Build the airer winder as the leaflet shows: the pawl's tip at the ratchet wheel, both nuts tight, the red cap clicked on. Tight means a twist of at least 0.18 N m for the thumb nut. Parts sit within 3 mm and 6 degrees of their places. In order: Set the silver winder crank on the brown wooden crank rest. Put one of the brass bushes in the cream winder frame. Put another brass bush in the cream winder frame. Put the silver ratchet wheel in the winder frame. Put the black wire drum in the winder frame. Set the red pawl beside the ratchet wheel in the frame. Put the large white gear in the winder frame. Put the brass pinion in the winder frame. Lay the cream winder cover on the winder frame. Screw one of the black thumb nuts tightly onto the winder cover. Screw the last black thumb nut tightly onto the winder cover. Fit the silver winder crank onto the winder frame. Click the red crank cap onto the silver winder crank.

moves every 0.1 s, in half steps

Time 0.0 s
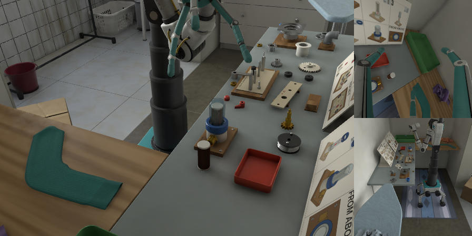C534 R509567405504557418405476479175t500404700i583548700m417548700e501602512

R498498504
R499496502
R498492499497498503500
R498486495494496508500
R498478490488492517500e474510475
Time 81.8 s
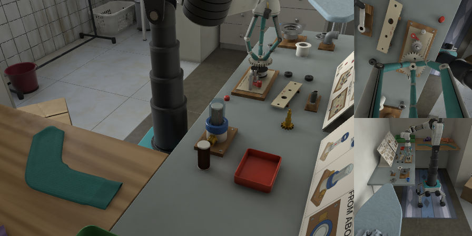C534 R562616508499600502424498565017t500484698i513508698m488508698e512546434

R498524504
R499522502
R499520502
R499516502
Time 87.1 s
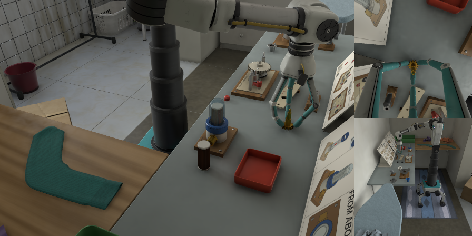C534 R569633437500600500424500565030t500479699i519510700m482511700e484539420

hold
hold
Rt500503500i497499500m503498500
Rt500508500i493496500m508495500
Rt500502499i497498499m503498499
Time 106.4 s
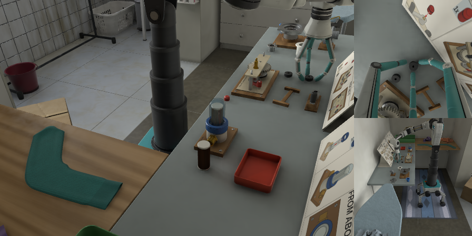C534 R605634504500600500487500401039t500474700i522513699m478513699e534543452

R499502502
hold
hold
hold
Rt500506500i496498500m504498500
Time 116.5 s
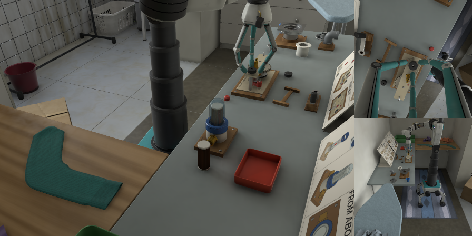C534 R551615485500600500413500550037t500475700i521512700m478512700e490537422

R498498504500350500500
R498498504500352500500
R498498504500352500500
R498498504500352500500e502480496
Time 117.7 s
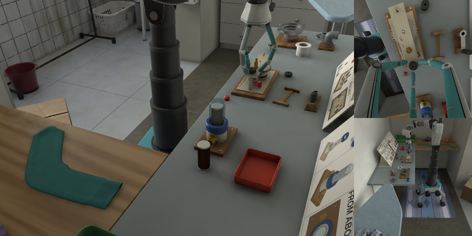C534 R551615485500600500539500408036t500475700i521512700m478512700e492529420

R497498501500354500500
R497500501500376500500
R498502504500404500500
R498504504500442500500
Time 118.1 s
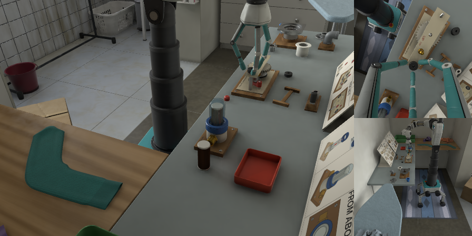C534 R551615485500600500590500457036t500475700i521512700m478512700e492528420

R499502502500470500500
R499500502
hold
hold
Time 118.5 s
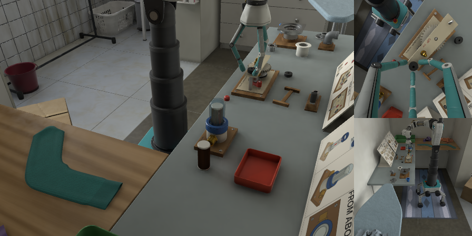C534 R551616485500600500595500469036t500475700i521512700m478512700e492528420

hold
Rt500505500i496497500m505498500
R498498504499502502500
Rt500505500i496498500m505497500
R498500504499504502500t500504499i495498499m505497498
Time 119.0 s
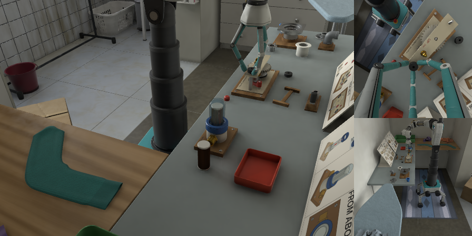C534 R551616485500600500595500469026t500481699i518510700m483510700e493528420

R498500504500520500500t500512496i484491494m516491494
R498500504498544499500t500520493i474485489m526485489
R498498504498582499500t500515495i478488491m522488491e493502497
R498498504498614499500t500514495i477488491m521487491
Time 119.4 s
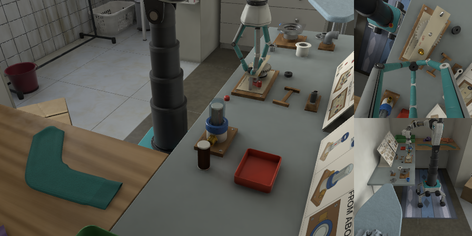C534 R551616485500600499583500444021t500485698i516508699m486509699e493529420

R500498504500636500500i478490491m520486491
R500498504500646500500t500513496m519487492
R500498504501648498500t500510497i481492493m516488493
R498498504498650499500t500512496i478491492m519487492e491514500
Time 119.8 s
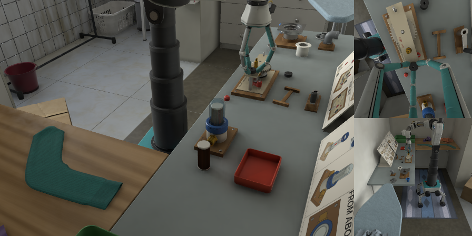C534 R551616486500600500517500401021t500485698i516508699m486509699e492531421

R499498502498650499500t500513495i477490491m520486491
R499498502498650499500
R499498502500650500500t500514495
R499498502501648498500t500516495i475489490m522486490e487510499
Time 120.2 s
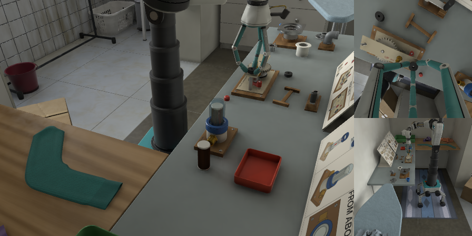C534 R551616486500600500438500421021t500484698i516508699m486508699e492534421

R499498502500650500500t500518494i472488489m524484489
R499496502498650499500m525484489
R499498502498650499500
R498498504498648499500i473488489m525485489
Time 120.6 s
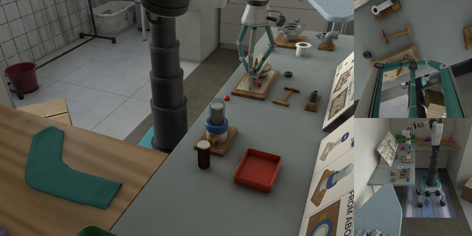C534 R551616485500600500400500493020t500484698i515508699m485508699e491536421

R497496501500648500500i474489489m524485489
R497498501500650500500e487512501
R497498501500650500500
R497496503498650499500
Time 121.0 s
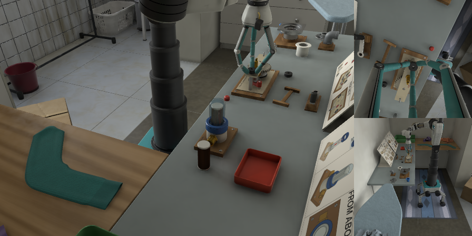C534 R551616485500600500427500569020t500484698i515509698m485507699e490538422

R497496503498650499500
R497496503498650499500
R497498503500650500500
R497496503500644500500t500517494i476488490m526486489e488514502
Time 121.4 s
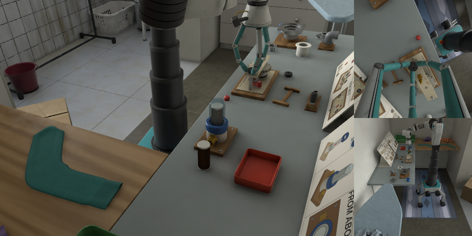C534 R551616485500600500492500600020t500484698i514509698m485507699e489542423

R497496503500624500500
R498496504500596500500
R498496504500560500500
hold
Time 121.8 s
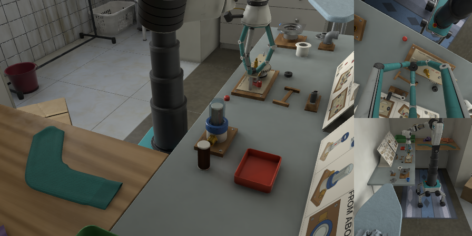C534 R551616485500600500551500586020t500484698i515509698m485508699e488544423

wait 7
R498494504i475487489m526486488
hold
hold
R498492504t500509497i487493495m514493495
R498490504498496499500t500501500i499500500m500500501
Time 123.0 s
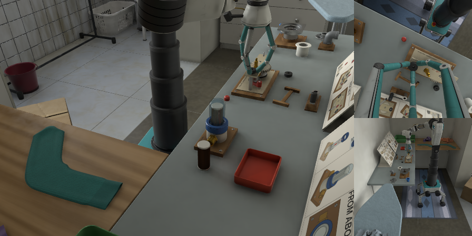C534 R551616485500600500553500585021t500484698i515509699m485508699e488544423

R498488504498480499500t500499500i501501500m499500500
R498488504500454500500t500499500i501501500m499500500
R498492504500418500500t500498500i501501500m499501499
R499496502500386500500t500498500i502501500m499501500
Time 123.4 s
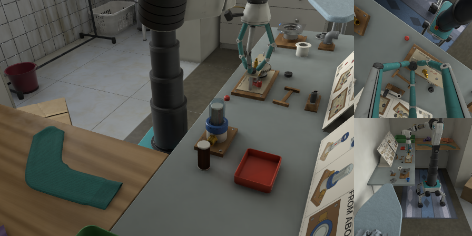C534 R551615485500600500535500594026t500481698i516510699m482509700e488543423

R501498503500364500500t500497499i503501499m498502499e501476492
R501498503500356500500t500498500i503501500
R501498503499352502500t500498501m498502500
R498498504499352502500t500498502i502501501
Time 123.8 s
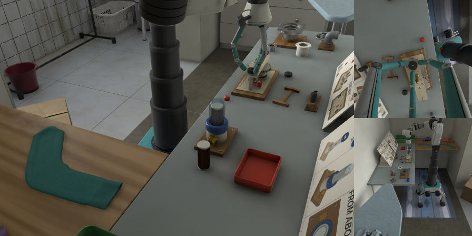C534 R551615485500600500459500591032t500478698i520511699m480511699e489540422

R498496504500350500500t500498501
R498498504500350500500t500498500
R498496504500350500500m499501500e499476493
R498498504500350500500t500499500
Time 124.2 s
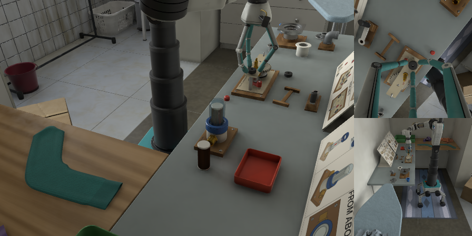C534 R551615485500600500405500531035t500476699i521512699m479512699e490537422

R500498504500352500500
R498498504500352500500
R498498504500352500500
R498498504500350500500
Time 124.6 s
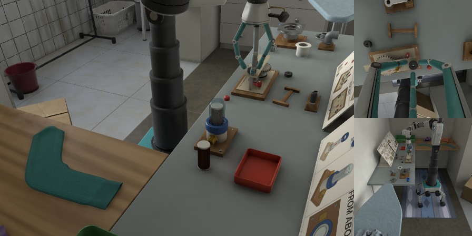C534 R551615486500600499413500451036t500475699i521512699m479512699e491535421

R498498504500350500500e498478495
R497498503500350500500
R497496503499350502500
R497498501499352502500
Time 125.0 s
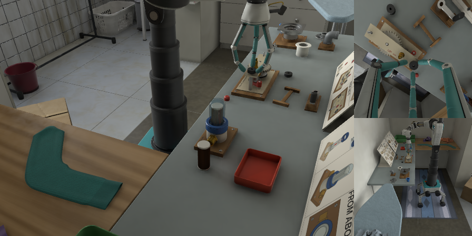C534 R551615486500600499478500402036t500475699i521512699m479512699e492532421

R499498502499352502500
R499498502502352501500
R499498502502350501500
R497498501500354500500e495482496
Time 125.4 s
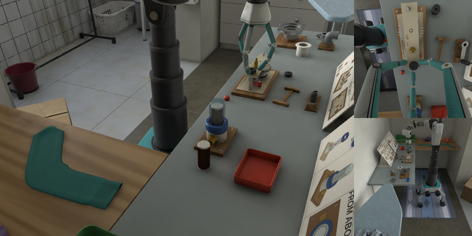C534 R551615486500600500557500418036t500475699i521512699m479512699e492530421

R497500501500376500500
R499502502500404500500
R498504504500442500500
R499502502500470500500
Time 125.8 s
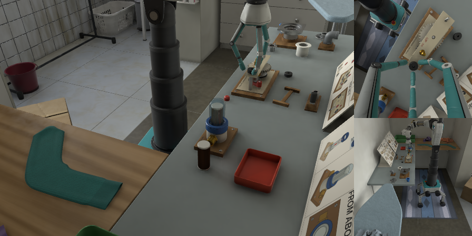C534 R550615485500600500593500464036t500475699i521512699m479512699e493528420

hold
hold
hold
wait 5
R498500504t500505500i496498500m504498500
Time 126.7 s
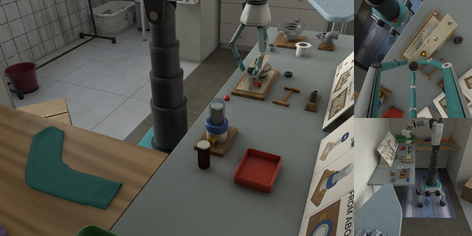C534 R551615485500600500595500469036t500476699i521512699m479512699e493528420

hold
R499502502t500505500i496498500
R499502502499504502500t500503500i497498500m504498500
R499500502499520502500t500504499i495497499m505497499
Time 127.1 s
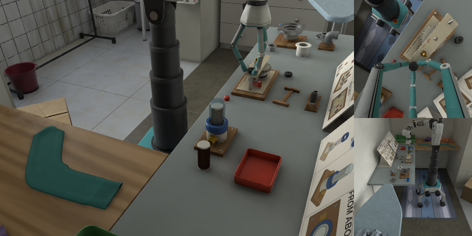C534 R551616485500600500595500468025t500482699i517509700m483510699e493528420

R498500504500546500500t500512496i484491494m516491494
R498498504500582500500t500513495i481490493m517490493
R498498504498614499500t500509497i485493495m513492495
R498498504498636499500t500509497i483494494m514491495e492510499
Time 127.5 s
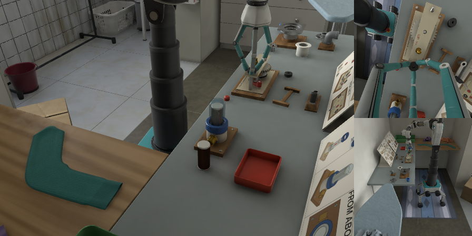C534 R551616485499600500571500429021t500484698i517507699m485510699e493530421

R498498504498646499500t500510497i481493493m515489494
R499498502500648500500t500511497i479493493m516488494
R499498502500648500500t500512496i478492492m517487493
R499498502500650500500t500514495i475491490m520486491
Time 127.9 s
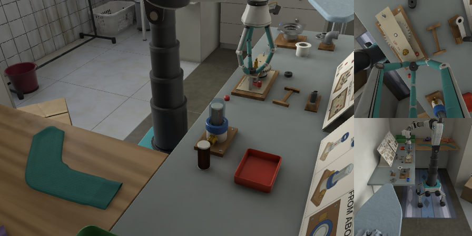C534 R551616486499600500497500400021t500484698i516507699m485509698e492532421

R499498502498650499500t500516494i473491489m522485490
R497496501498650499500e489510500
R497496501498650499500t500517494
R497496503498650499500i472491489m523485490
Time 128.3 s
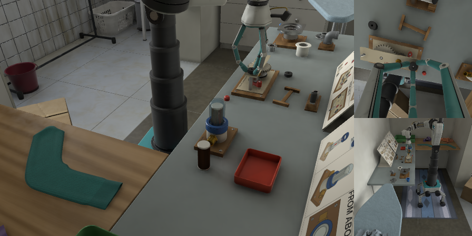C534 R551616485500600500423500436021t500484698i516507698m485508698e491534421

R497496503500650500500t500518494i471491489m524485489
R497496503500648500500
R497496503500648500500e489512500
R497496503498650499500
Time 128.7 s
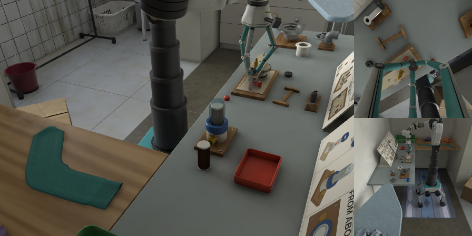C534 R551616485500600500401500513020t500484698i515507698m484508698e490537422

R497496503498650499500i473492490
R497496503500650500500
R497496503500648500500t500517494m524487490
R497496503500648500500
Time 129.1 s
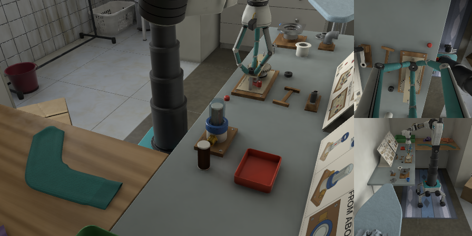C534 R551616485500600500443500582020t500485698i515508698m484508699e489540422

R498496506500650500500e490514502
R498496506498650499500
R498496506498646499500
R498496504500624500500
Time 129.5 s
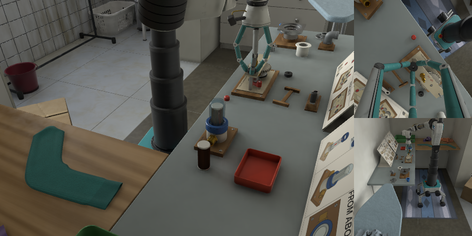C534 R551616485500600499522501598020t500485698i514508698m484508699e488543423

R498496504500596500500t500516494i475491490m525488489
R498496504500558500500t500513496i479494493m521490492
R498496504500530500500t500509497i482496494m518492493
Rt500510497i481495494m519491493
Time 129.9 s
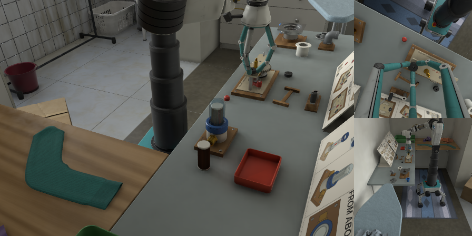C534 R551616485500600500553500585021t500484698i515508699m484509699e488545423

hold
Ri481494493
hold
Rt500505499i490497497m510495497
R498492504t500501500i500500501m500500501
R500490504500488500500t500499500i501501500m499500500
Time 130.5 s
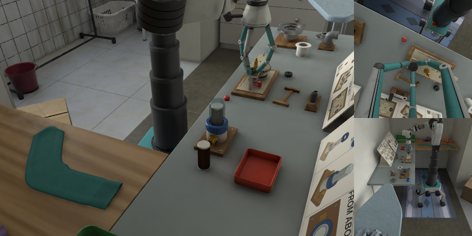C534 R551616485500600500553500585024t500483699i516509700m482509700e488545423

R501490503500468500500t500499500i501501500m499501500
R501492503500436500500t500498499i501501499m499501499
R499494502500402500500t500498499i502501499m498502499e501478494
R499496502500374500500t500497500i503501500
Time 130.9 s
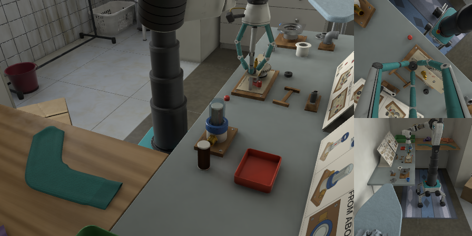C534 R551615485500600500519500598028t500481698i518510699m481511699e488543423

R499498502500358500500i503502500
R500498504500352500500t500497501i503502501m499501501
R500498504500352500500t500497501
R498498504500352500500e501476494
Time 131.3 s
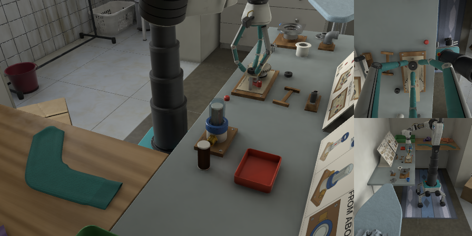C534 R551615485499600500441500581034t500477699i521512699m479512699e489540422

R498498504500352500500
R498498504500350500500t500499500
R498498504500350500500
R498498504500350500500
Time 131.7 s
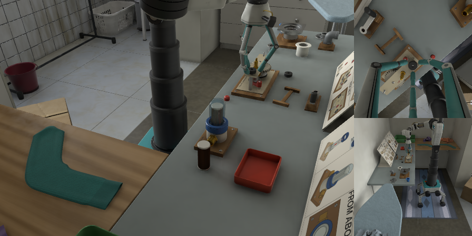C534 R551615485499600500401499511035t500476699i521512700m479512699e490537422

R498498504500352500500
R498498504500352500500
R498498504500350500500e500480496
R498496504500350500500
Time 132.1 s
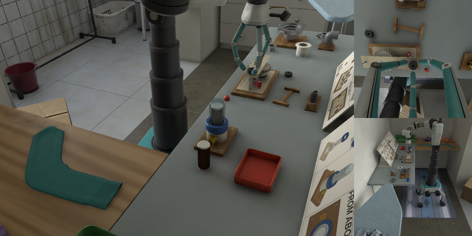C534 R551615486500600499425499434035t500476699i521512700m479512699e491535421

R498496504502350501500
R498498504502352501500
R497498501500352500500
R497498501500350500500e496478494
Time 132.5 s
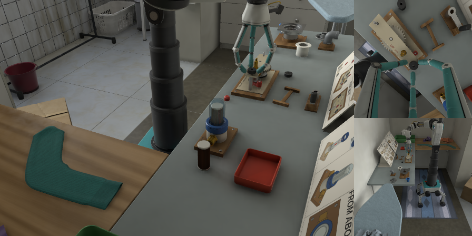C534 R551615486500600500498500400035t500476699i521512700m479512699e492532421

R497496501500350500500
R499498502500350500500
R499498502500352500500
R499500502500364500500
